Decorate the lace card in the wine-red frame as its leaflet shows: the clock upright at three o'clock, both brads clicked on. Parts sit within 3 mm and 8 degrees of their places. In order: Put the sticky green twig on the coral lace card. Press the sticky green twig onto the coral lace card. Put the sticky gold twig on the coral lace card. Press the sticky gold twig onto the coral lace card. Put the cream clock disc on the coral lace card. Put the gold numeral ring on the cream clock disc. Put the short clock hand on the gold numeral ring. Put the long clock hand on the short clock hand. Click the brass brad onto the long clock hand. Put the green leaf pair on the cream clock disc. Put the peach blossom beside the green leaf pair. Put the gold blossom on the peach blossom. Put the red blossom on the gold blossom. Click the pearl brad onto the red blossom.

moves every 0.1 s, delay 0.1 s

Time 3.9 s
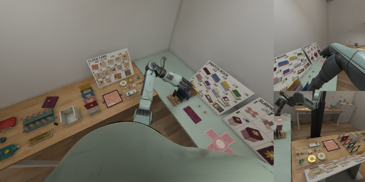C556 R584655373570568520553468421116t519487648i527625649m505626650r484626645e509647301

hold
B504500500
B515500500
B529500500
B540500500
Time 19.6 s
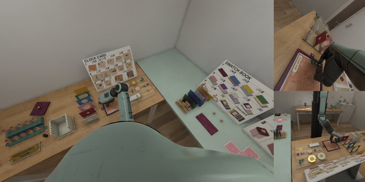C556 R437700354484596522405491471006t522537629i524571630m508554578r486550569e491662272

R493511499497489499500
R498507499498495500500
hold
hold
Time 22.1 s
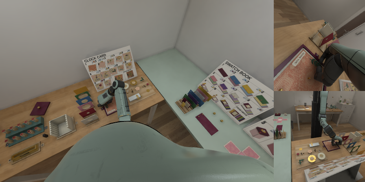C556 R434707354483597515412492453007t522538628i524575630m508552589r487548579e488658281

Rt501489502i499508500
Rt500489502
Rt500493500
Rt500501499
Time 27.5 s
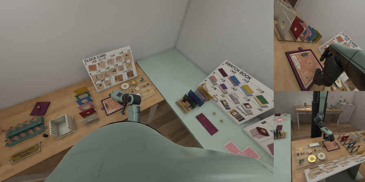C556 R460694356484596524421473556020t522529628i523583630m508553590r486549580e497666247

R521500504500528503500
R521500504500528503500
R520501504499527503500
R520501504498527503500
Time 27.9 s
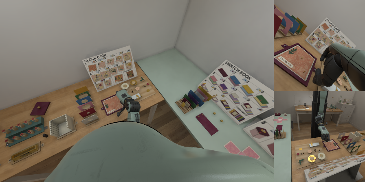C556 R470694358490595528453470583020t522529628i523583630m508553590r486549580e497666236

R520501505498527503500
R520501505497527503500
R519501505496527503500
R519502505496526502500
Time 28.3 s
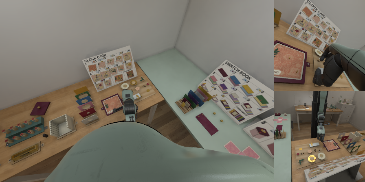C556 R479694360495596527493473596020t522529628i523583630m508553590r486549580e498665232

R520502505496527502500
R521502506495528502500
R521503506494528502500
R520504506494528502500
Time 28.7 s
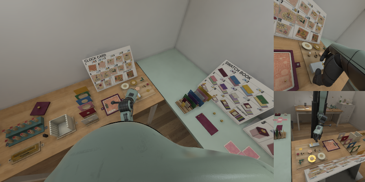C556 R489695362500598521534480592020t522529628i523583630m508553590r486549580e498666237

R521504506494528502500
R521504506493527502500
R520506506492527501500
R520509507492528501500
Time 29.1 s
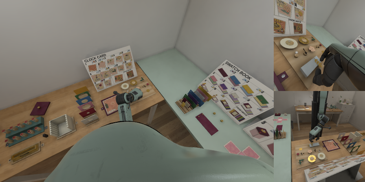C556 R498697364502599511570490571020t522529628i523583630m508553590r486549580e496666249

R516510506494522500500
R510509503496513499500
R505506500497507500500
R502502500
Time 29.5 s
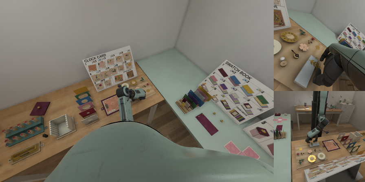C556 R504701365503600503587496549020t522529628i523583630m508553590r486549580e494664261

hold
hold
hold
hold
R500502500
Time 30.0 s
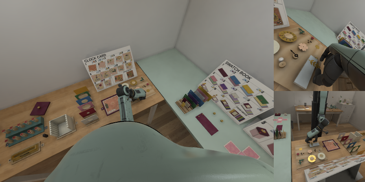C556 R505701365503600502587496548020t522529628i523583630m508553590r486549580e493664263

R501505500
R501506500500501500500
R500506500
R500504500
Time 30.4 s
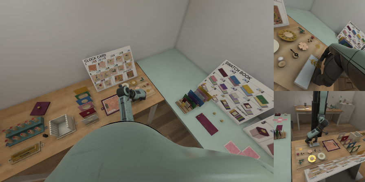C556 R505703365503600502588496548020t522529628i523583630m508553590r486549580e493664263

R500503500
R500501500
hold
Rt500501500i500498500
Rt501505500i501495500
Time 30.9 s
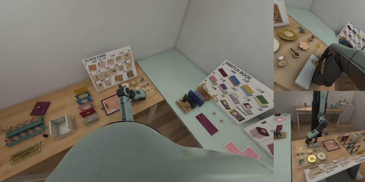C556 R505704365503600502588496548020t522529628i523583630m508553590r486549580e493664263

hold
Rt500504500i500495500
Ri500495500
Ri501495500
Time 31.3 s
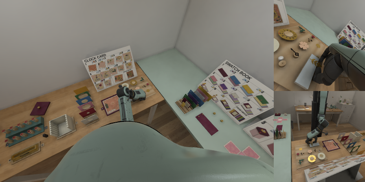C556 R505704365503600502588496548013t523534629i523578630m508553590r486549580e493664263

Rt500502500i501495500
Rt500503500i501495500
Rt500504500i499500500
Rt500504500
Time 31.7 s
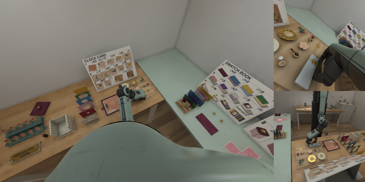C556 R505704365503600502588496548008t522536629i524573631m508553590r486549580e493664263

Rt500503500i500501499
Rt500499500i500497499m500500499r500500499
Rt500500499i501494498m500499496r500500496
hold
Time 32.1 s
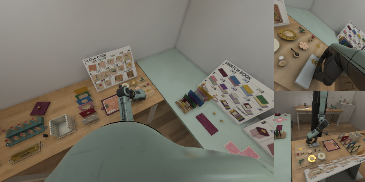C556 R505704365503600502588496548006t522539629i524574631m508553590r486549580e494664263

Rt501503498m500500496r500500496
Rt501505498m500500496r500500497
Rm500500496r500500497
R500499500m500500496r500501497
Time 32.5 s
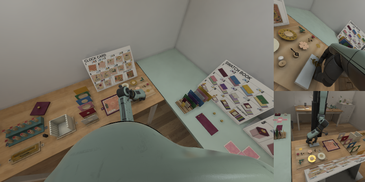C556 R505704365503600502588496548006t522537629i524571630m508552584r486549574e494664263

Rm500500496r500501497
R500498500i500496499r500501497
R500497500m500501498r500501498
R500496500
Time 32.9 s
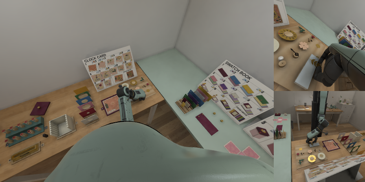C556 R505704365503600502588496548006t522537629i524571630m508552579r486550571e493664263

R500495500
R500493500
R500492500
R500493500
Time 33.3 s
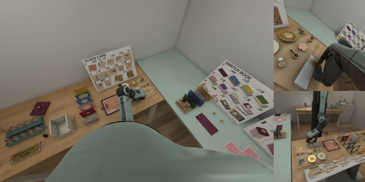C556 R505702365503600502588496548006t522537629i524571631m508553578r486550570e493664263

R500495500
R500497500
hold
hold
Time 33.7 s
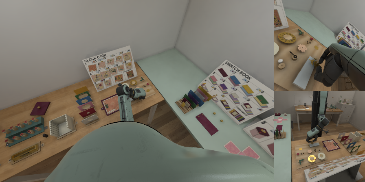C556 R505699365503600502588496548006t522537629i524571631m508553578r486550570e493664264

R498494500502498499500
R494488500505495499500
R488487499510491498500
R483489498515487497500
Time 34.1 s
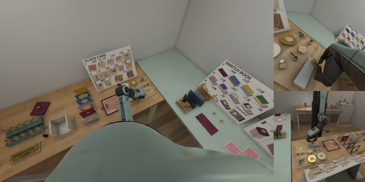C556 R504697365504600506586494551006t522537629i524571631m508553578r486550570e493664261

R479492498518484495500
R476494498519482494500
R474496499518481494500
R472498500517480493500
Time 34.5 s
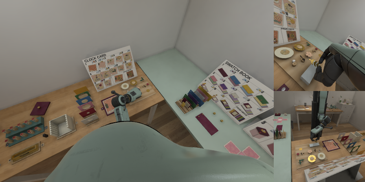C556 R495692366507595531571473565006t522537629i524571631m508553578r486550570e497666245

R469499501515478491500
R467500501513477489500
R466502502508477488500
R465504503503477487500
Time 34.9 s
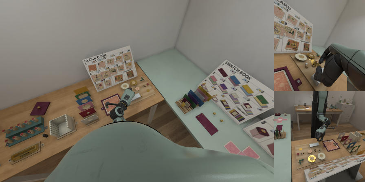C556 R482691367506584553542449575006t522537629i524571631m508553578r486550570e501665233

R467504504498478487500
R471504504494479488500
R474505504492481489500
R477505504490483490500
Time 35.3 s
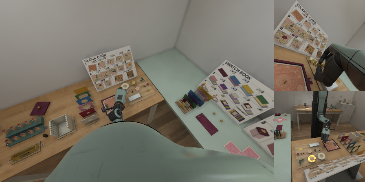C556 R467692369506584553505447584006t522537629i524571631m508553578r486550570e501665233

R478507504488483490500
R477508505486483490500
R476513505484483490500
R476519505482482490500
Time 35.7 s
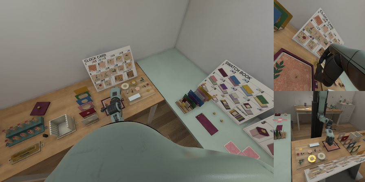C556 R457696370508591540475463590006t522537629i524571631m508553578r486550570e497666243

R482519504485486493500
R490516502492492497500
R496511500497497499500
hold
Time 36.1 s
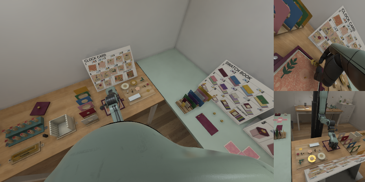C556 R450704371513596523454485587006t522537629i524571631m508553578r486550570e493665254

R500501500
hold
hold
R500502500499499500500
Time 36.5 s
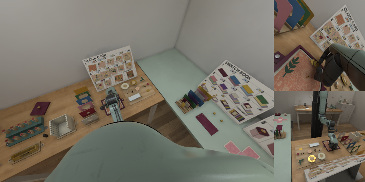C556 R449705371513597522453486587006t522537629i524571631m508553578r486550570e492665255

R500503500498499499500
R501504500
R500504500
hold
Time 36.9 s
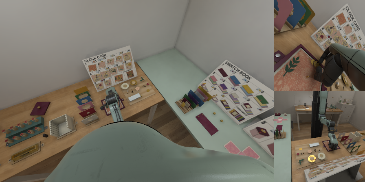C556 R449706371514597521453488587006t522537629i524571631m508553578r486550570e492665256

R500501500
R500502500
hold
R500501500
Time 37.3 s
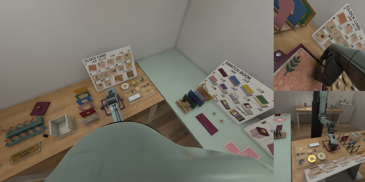C556 R449707371514597521453488587006t522537629i524571631m508553578r486550570e492665256

hold
hold
Rt500504499i501496498
R500501500t500503499i500499499m500499505r500499504
Rt500501500i500503500m500500507r500498508
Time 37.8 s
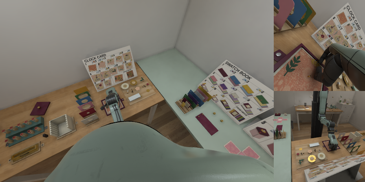C556 R449707371514597521453488587006t522537629i524571631m508553578r486550570e492665256

Ri500504500m500500507r500498508
Rm500501505r500499506
Rt500499500i499504500
Rt500496500i499506500m500499503
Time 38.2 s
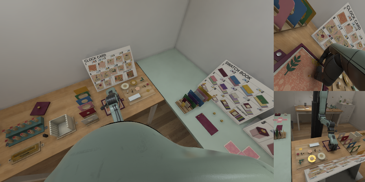C556 R449708371514597521453488587005t522539628i524573630m508553586r486548578e492665256

Rt500492501i498510501m500500502
Rt500488501i498514501m500499502
Rt500487502i498515501
Rt500496500
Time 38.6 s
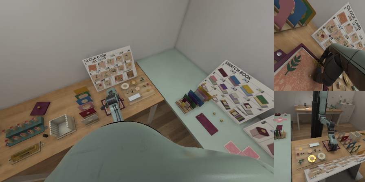C556 R449708371514597521453488587017t522532629i523582630m508553589r486548580e492665255

Rt500501500i500499500
Ri500496501
Ri500495500
Ri500496500
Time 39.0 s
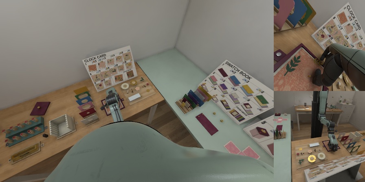C556 R449708371514597521453488587022t522528629i522587631m508552590r486548580e492665255

hold
hold
Ri500497499
R501500498
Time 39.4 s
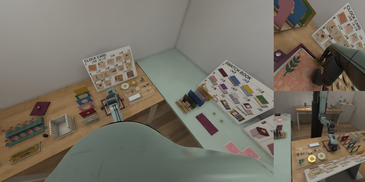C556 R449708371514597521453488587021t522529629i522585631m508552590r486548580e492665255

R502500497
R502500496
Ri500497499
R500498500
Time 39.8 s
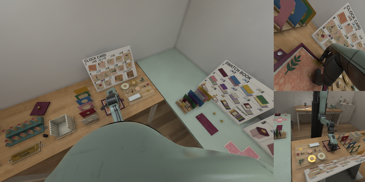C556 R450707370514597521453488587019t522529629i523582630m508552590r486548580e493665255

R500496501
R500494501i500501500
R500492500
R500493500
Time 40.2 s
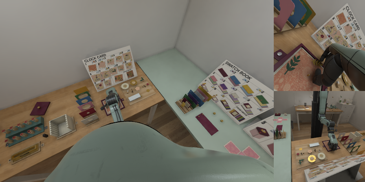C556 R450706370514597521453488587019t522529629i523581630m508552590r486548580e492665255

R500497500i500501500
hold
Ri500501501
hold
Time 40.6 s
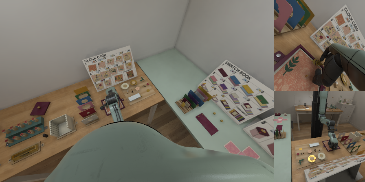C556 R450704370514597521453488587020t522529629i523583630m508552590r486548580e492665255

hold
Ri499501500
hold
hold
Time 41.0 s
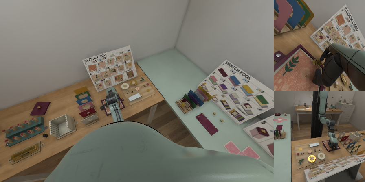C556 R450704370514597521453488587020t522529629i523584631m508552590r486548580e492665255

R499500499
R497501499
R496502500i500499499
R496503500
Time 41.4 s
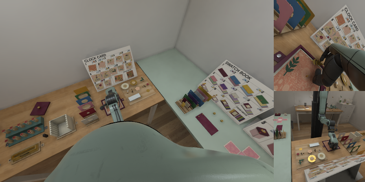C556 R449704370514597521453488587020t522529629i522584631m508552590r486548580e492665255

R497504499
R498503499
R498502500
R499502500
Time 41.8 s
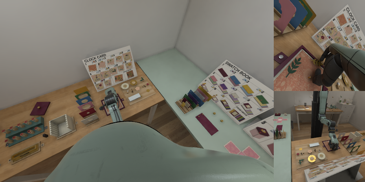C556 R448706370514597521453488587020t522529629i523584630m508552590r486548580e492665255

R500502500
R500502500
Ri500500501
R500501500
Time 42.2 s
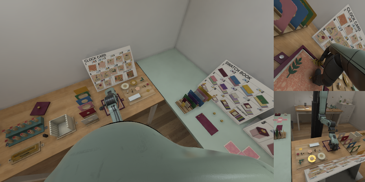C556 R448707370514597521453488587020t522529629i523584630m508552590r486548580e492665255

hold
hold
R501500499i500499500
hold
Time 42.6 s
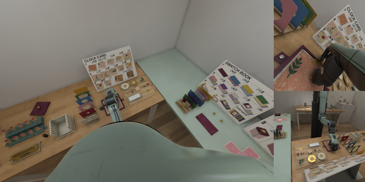C556 R448707370514597521453488587020t522529629i523584631m508552590r486548580e492665255

R502501499
R503501498i500499499
hold
R503500498
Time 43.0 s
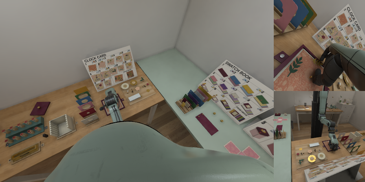C556 R448707369513597521453488587021t522529629i522585631m508552590r486548580e492665254

hold
Ri500499500
hold
hold
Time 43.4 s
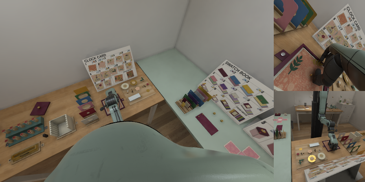C556 R449707369514597521453488587020t522529629i523583630m508552590r486548580e493665254

R500499500
R500498500i500501500
R500498500500502500500
R500498499499504500500
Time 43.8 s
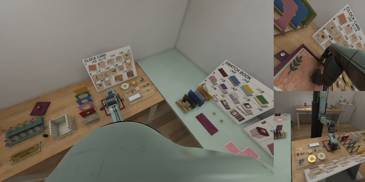C556 R449707369514597521453488587020t522529629i523583630m508552590r486548580e493665254

R500498499498506500500
R500498499497509500500
R500499498496511500500
R501499497496511500500i499500500
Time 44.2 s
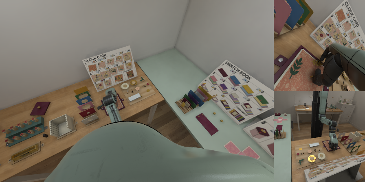C556 R449706368516598516463491593020t522529629i523584630m508552590r486548580e492665255

R501499498496509500500
R500500499497507501500
R500502499498505500500
R500502499499503500500t500502500
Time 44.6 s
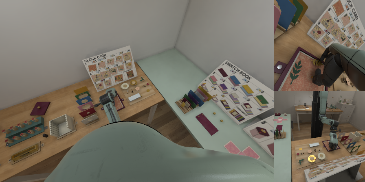C556 R449706367516598509476495597020t522529629i523584630m508552590r486548580e490665258

R499501501i500499500m500500499
Rt500503499i500497499m500500497r500501497
R500500502m500499496r500500496
R500500503t500502499m500500496
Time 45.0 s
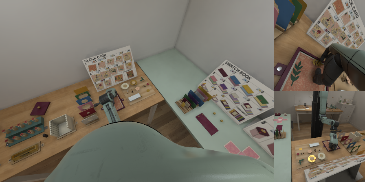C556 R449706367516598508477496597017t522531628i523582630m508552588r486549578e489665258

R499500503t500502500i500498500m500500496r500500497
R499500503t500502500i500498500m500500496r500500497
Rt500502500i500498500m500500496r500500497
Rt500502500i500498500m500500496r500501497
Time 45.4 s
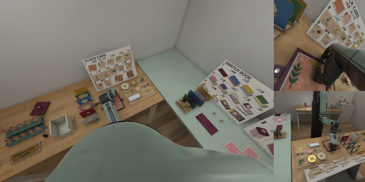C556 R449707368516598508477496597013t522534628i523579630m508552583r486548574e489664260

Rt500502500i500498500r500501497
Rt500502500i500498500m500501498
Rt500502500i500498500m500501498r500501498
Rt500502500i500498500r500502499
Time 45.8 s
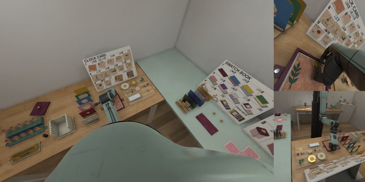C556 R449707368516598508477496597010t522536628i524577630m508553579r486549570e489664260

Ri500498500m500501499
Rt500502499i500498499
Rt500499501i500502501m500499511r500497508
hold
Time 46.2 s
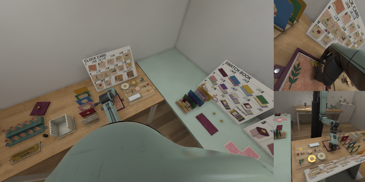C556 R449707368516598508477496597007t523538628i524575629m508554578r486551570e489664260

Rr500498508
Rt500499500i500501501m500501503r500500504
hold
Ri499500501
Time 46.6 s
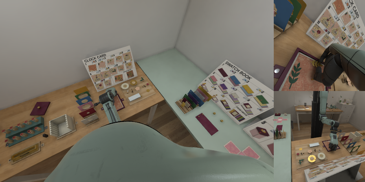C556 R449707368516598508477496597010t522537629i524577631m508553589r486548579e489664260

Ri499500500
hold
hold
R501500500499501500500
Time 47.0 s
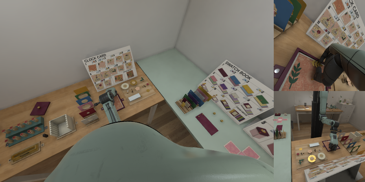C556 R449707368516598508477496597010t522536629i523578631m508553589r486548580e489664260

R501501500498502500500i500499499
R500501500498502500500
R500501500
R500502499
